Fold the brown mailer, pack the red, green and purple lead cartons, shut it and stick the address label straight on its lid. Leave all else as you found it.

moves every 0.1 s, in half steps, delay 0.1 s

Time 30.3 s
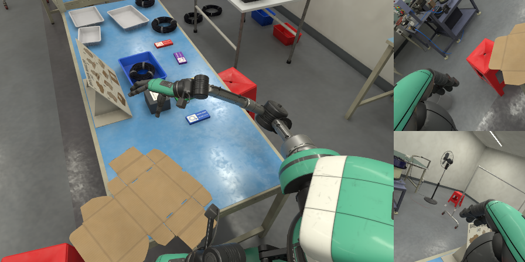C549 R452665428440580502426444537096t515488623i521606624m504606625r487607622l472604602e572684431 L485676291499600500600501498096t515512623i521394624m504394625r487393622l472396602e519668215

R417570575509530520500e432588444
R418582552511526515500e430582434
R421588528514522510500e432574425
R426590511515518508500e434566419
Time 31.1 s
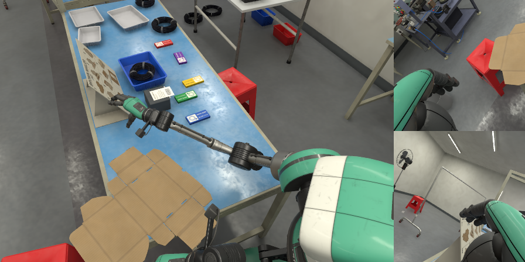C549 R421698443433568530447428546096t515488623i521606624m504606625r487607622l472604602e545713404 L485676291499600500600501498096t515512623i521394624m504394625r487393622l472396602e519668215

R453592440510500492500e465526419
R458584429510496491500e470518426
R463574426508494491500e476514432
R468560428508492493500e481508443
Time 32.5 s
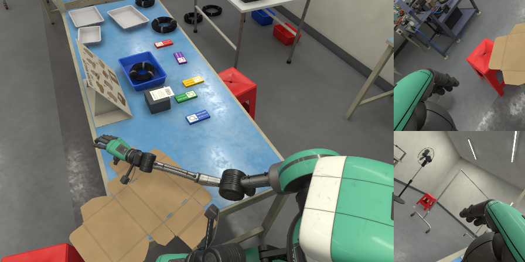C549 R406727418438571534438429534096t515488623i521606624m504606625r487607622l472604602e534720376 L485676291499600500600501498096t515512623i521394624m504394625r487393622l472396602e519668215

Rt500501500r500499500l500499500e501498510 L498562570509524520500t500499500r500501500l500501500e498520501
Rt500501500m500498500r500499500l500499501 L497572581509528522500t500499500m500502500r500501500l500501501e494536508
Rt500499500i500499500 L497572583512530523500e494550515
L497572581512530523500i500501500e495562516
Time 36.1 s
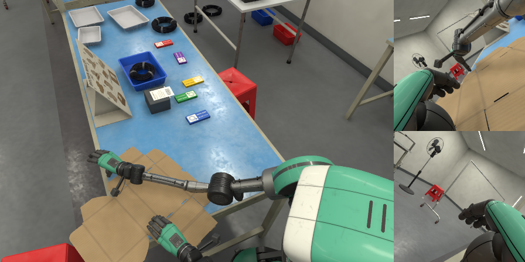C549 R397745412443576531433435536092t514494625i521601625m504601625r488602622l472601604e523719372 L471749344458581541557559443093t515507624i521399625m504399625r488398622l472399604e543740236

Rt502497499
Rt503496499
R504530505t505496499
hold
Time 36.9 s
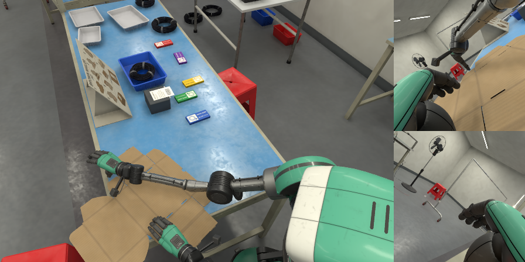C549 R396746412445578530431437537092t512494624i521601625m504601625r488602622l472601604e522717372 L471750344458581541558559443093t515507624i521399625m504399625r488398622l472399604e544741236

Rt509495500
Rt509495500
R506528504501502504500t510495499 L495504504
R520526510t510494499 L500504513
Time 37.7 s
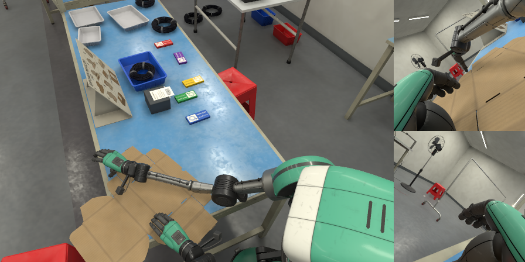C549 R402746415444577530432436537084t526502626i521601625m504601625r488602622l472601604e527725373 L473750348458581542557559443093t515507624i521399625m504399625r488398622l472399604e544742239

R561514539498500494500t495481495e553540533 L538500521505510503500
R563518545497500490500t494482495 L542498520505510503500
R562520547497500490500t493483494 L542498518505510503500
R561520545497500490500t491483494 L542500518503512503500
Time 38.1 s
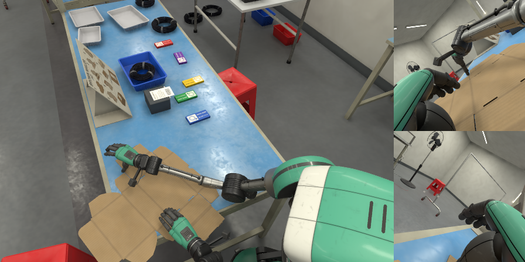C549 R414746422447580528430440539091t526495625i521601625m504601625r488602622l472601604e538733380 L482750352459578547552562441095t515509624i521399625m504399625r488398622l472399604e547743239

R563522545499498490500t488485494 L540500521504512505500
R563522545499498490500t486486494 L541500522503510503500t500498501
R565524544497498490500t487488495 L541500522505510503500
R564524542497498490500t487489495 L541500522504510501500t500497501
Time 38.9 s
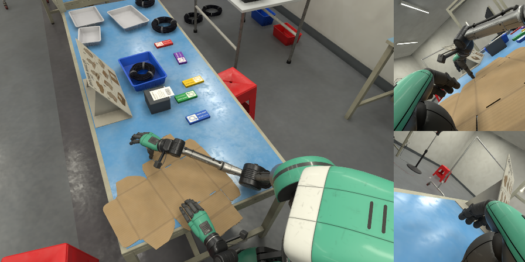C549 R439747438455586523424450542096t512490623i521601625m504601625r488602622l472601604e558738396 L499749360464574556541567438093t515507624i521399625m504399625r488398622l472399604e553746239

R565522540500496494500 L540500521503506501500
R567522537498496494500t496493497 L542500520503506501500
R567522537498496494500t497493497 L542500520503506501500
R568520535498496494500t497494498 L542500520503506501500
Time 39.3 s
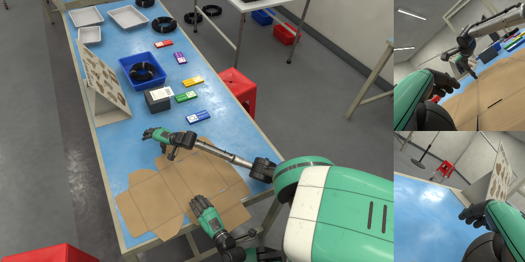C549 R453748445459589521421454541096t510490623i521601625m504601625r488602622l472601604e569737403 L508749364466573559537569437093t515507625i521399625m504399625r488398622l472399604e557748241

R568520535500496494500t498494498 L540500521501506502500
R567520533500496494500 L542500520500506500500e513506508
R569520532498496494500t498493497 L542500520500504500500t500499500e513506508
R569520532498496494500t498493497 L542500520502504499500t501500500e518506511
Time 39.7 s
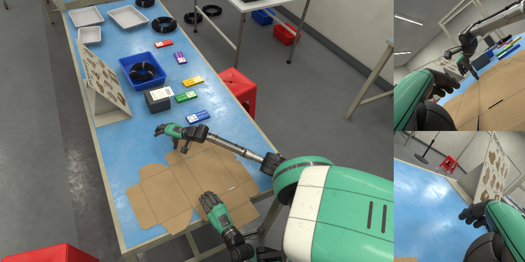C549 R466748451462591519419458541094t513492624i521601625m504601625r488602622l472601604e581735408 L517749368467572561534569436092t515507625i521399625m504399625r488398622l472399604e560749243

R569518532498494494500 L542500520503506501500
R569518530t495492497 L542500520503506501500
R566516529501496496500t495493498 L542498518
R540500519501496496500 L523476507500502500500t499500500
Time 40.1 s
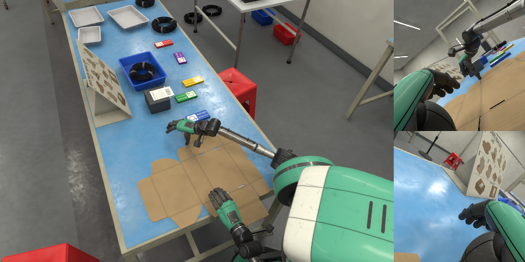C549 R478749457465592516417461540093t514493624i521601625m504601625r488602622l472601604e592732410 L525749372469571563531571436093t515507624i521399625m504399625r488398622l472399604e564750245

R506482504t495495498 L498454494
R476466478501494502500t500498499 L464442480497492499500
R464464453501492504500t504503502 L437444468494480496500
R461474437501490504500t505504502 L419450463494472494500
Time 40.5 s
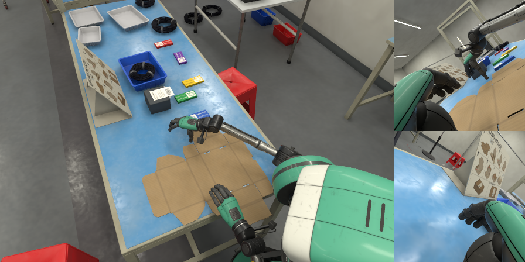C549 R480745457466593515415463538096t510488622i521601625m504601625r488602622l472601604e595730412 L524740370467572562534570437093t515507624i521399625m504399625r488398622l472399604e563750246

R461480431501488504500t504504502 L412456461492470494500
R460486429501488502500 L408462456492468494500e475492519
R460486429501488502500 L409464452492468496500
R458486429501488504500 L411470445492472496500
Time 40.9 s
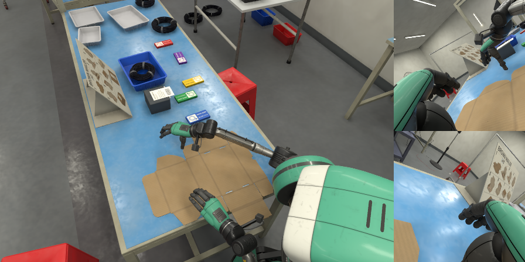C549 R471741442463592513413461531094t515492624i521601625m504601625r488602622l472601604e591730412 L505731361459576550550565442093t515507624i521399625m504399625r488398622l472399604e558749249

R460486429501488504500 L414476437494474496500
R459486427499490503500 L420482429494476496500e467486475
R460486429499490503500 L425490423496480495500e447474448
R460486429499488504500 L427492418497482497500e452474438
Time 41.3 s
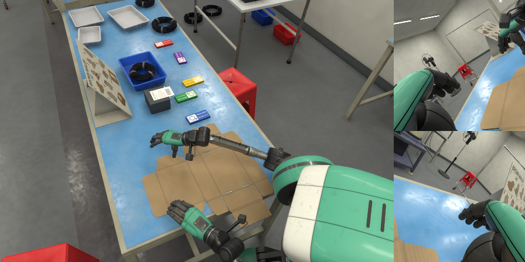C549 R463738427460591510412459524094t515492624i521601625m504601625r488602622l472601604e585731411 L488726347454580539562561450093t515507624i521399625m504399625r488398622l472399604e552747248

R459488427501488504500 L430496415497484497500e473482443
R460486429501488504500 L432498415497484499500e488486451
R460484429499488503500 L434500412499484496500
R460486429499488503500 L434500412499484496500
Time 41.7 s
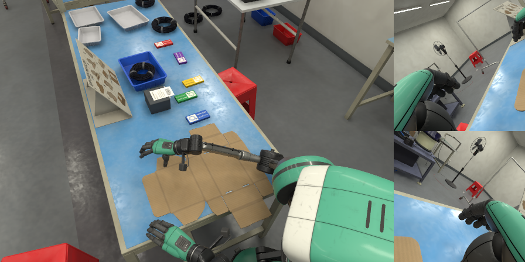C549 R454736413457590507411457516094t515492624i521601625m504601625r488602622l472601604e577733410 L473726329451581532569558457093t515507624i521399625m504399625r488398622l472399604e545742236

R460486429499490504500 L432498415497484497500
R460486429501490504500 L432498415497486499500
R460486429501488504500 L434498412499486498500
R460486429501488502500 L434500412499484496500
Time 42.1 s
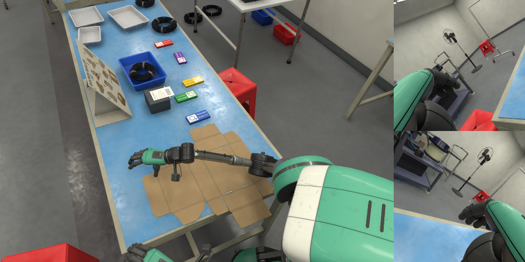C549 R446733398455589504411455509094t515492624i521601625m504601625r488602622l472601604e568734407 L459726311450583526574556464093t515507624i521399625m504399625r488398622l472399604e544739228

R460486429499488503500 L432498413497484497500
R460486429499488504500 L432498413497484497500
R460486429499488504500 L434498412499484496500e488474468
R460486429499490504500 L434500412499484496500
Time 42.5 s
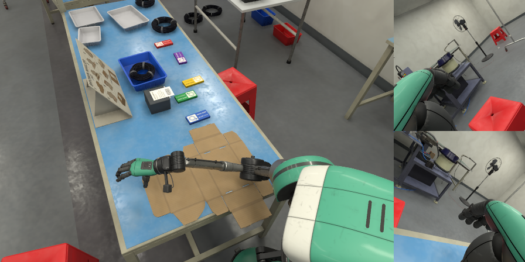C549 R437730383453589500411453502094t515492624i521601625m504601625r488602622l472601604e558734402 L445725292450584519580554472093t515507624i521399625m504399625r488398622l472399604e542735221

R460486429501490504500 L434498412497484499500
R462486428501488504500 L434500414497486499500
R461484431499488504500 L432498413497486497500
R461486431499490503500 L432496413499484496500
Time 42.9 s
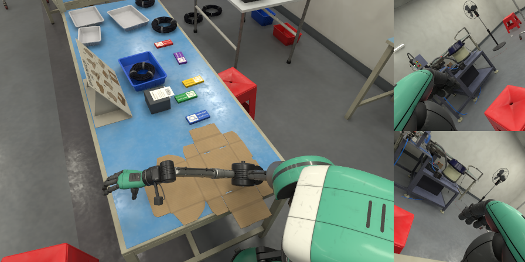C549 R429727368452587497413452494094t515492624i521601625m504601625r488602622l472601604e548733395 L431725274450586513583552480093t515507624i521399625m504399625r488398622l472399604e539730216

R463486432501490502500 L435498416499484498500
R476490453501492502500 L459500444
L484498478498496501500
hold
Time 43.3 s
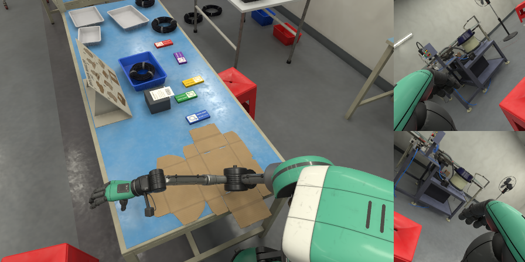C549 R422725357451587494414451489094t515492624i521601625m504601625r488602622l472601604e539731388 L420725260451587509586550486093t515507624i521399625m504399625r488398622l472399604e535725215

hold
hold
hold
L501500497
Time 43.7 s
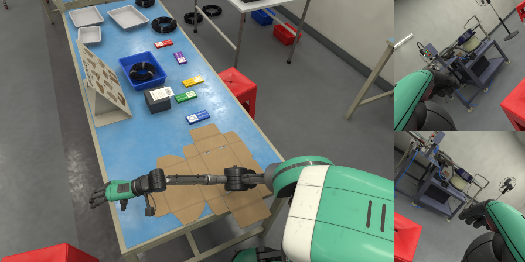C549 R422725357451587494414450489094t515492624i521601625m504601625r488602622l472601604e540731388 L420725260451587508586550486093t515507624i521399625m504399625r488398622l472399604e535725215

R500498500 L505498496
hold
hold
hold
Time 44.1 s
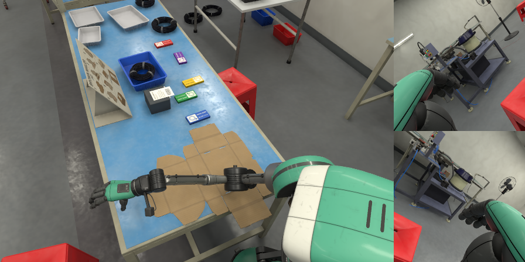C549 R422725357451587494414450489094t515492624i521601625m504601625r488602622l472601604e539731388 L420725259451587508585550486093t515507624i521399625m504399625r488398622l472399604e536725215

R531490524508500487500
R562480547514500472500
R577472563519502467500 L503498501
R577474561518502465500
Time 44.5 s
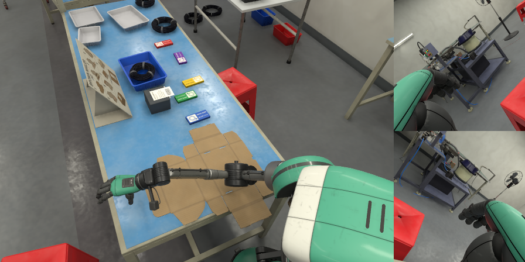C549 R431723363461592500409462487094t515492624i521601625m504601625r488602622l472601604e540729392 L420725259451587508585550486093t515507624i521399625m504399625r488398622l472399604e535725215

R577474561519500462500
R576474559519500462500
R577474561519500462500
R577476561519500462500
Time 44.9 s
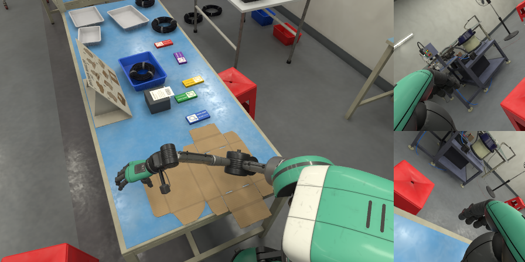C549 R445719374482598511403484484094t515492624i521601625m504601625r488602622l472601604e541723402 L420725259451587508585550486093t515507624i521399625m504399625r488398622l472399604e536725215

R577476561519500462500
R579476561520500464500e506458538
R579476561520500464500e515442552
R577476561520500464500e524426562
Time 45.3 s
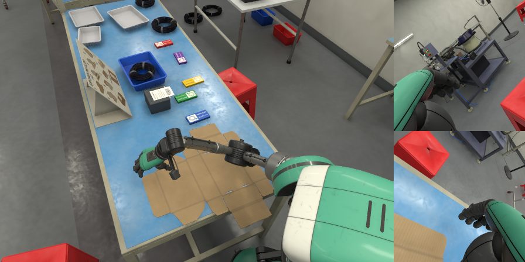C549 R464714389510596526402514484094t515492624i521601625m504601625r488602622l472601604e542715409 L420725259451587508585550486093t515507624i521399625m504399625r488398622l472399604e536725215

R577476561519502462500e530418562
R574478558518502465500e532424553
R548486539512502477500e523454531
Re508482510
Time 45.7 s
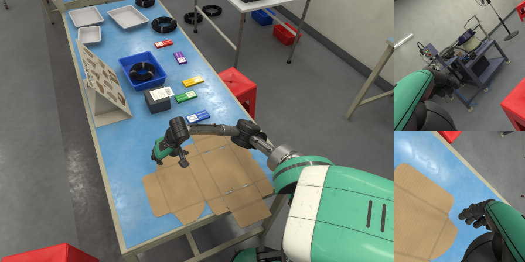C549 R480709401532587538409539489094t515492624i521601625m504601625r488602622l472601604e548700421 L421725260451587508586550486093t515507624i521399625m504399625r488398622l472399604e536725215

hold
R500500500499500498500
hold
hold
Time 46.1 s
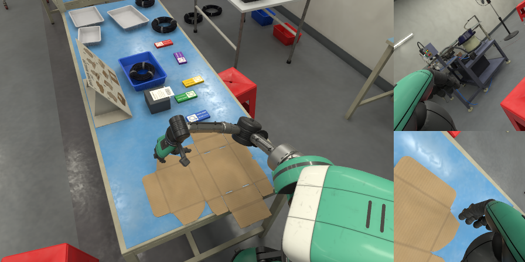C549 R481709402534586539409541489094t515492624i521601625m504601625r488602622l472601604e549698422 L420725259451587508586550486093t515507624i521399625m504399625r488398622l472399604e536725215

B496497497
B488493492
B479487487
B472482482
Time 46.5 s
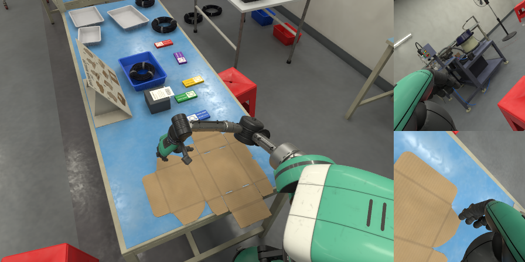C549 R483709404535585539410542490094t515492624i521601625m504601625r488602622l472601604e552698424 L421726262451587509586550486093t515507624i521399625m504399625r488398622l472399604e537725217

B465477477
B458474472
B453472469
B449470467
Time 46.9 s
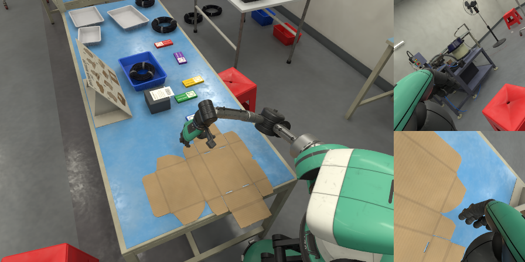C549 R508709422538586536409541497094t515492624i521601625m504601625r488602622l472601604e574698435 L436725286452587512584550479093t515507624i521399625m504399625r488398622l472399604e546725229

B447468466
B446467465
B448468466
B450470468
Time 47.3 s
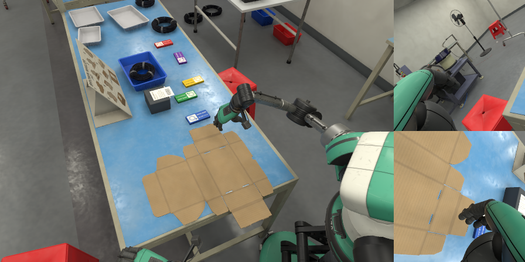C549 R539709441540586532409541505094t515492624i521601625m504601625r488602622l472601604e609698449 L455725311453587516582550472093t515507624i521399625m504399625r488398622l472399604e561725247

B454472470
B460475473
B467479478
B474484483
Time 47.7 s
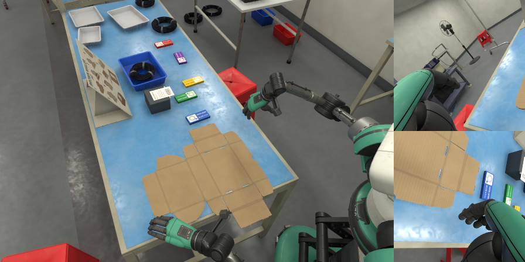C549 R574709458543586528410541513094t515492624i521601625m504601625r488602622l472601604e642698459 L478724337454586521579550464093t515507624i521399625m504399625r488398622l472399604e575725262

B482489488
B491494494
B496494497
B496488494
